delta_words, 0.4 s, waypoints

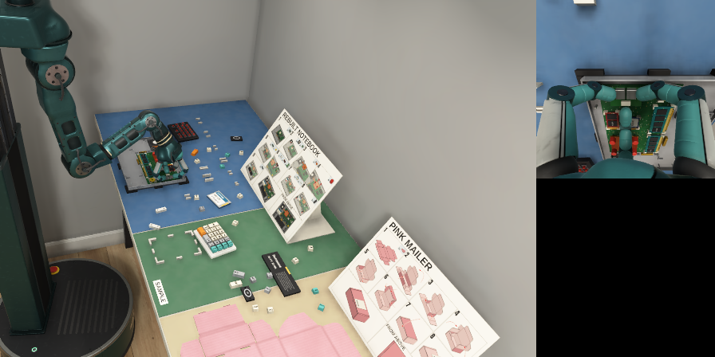R -218 1124 1405, 0 100 0, -100 0 10, 29, tips 0 -24 137, 21 12 136, -17 10 134. Base. Camera 1139, 8 61 79, 99 -14 0

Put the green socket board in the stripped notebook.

R down 2 close 15t500504498i497495497m500500500 B500500500
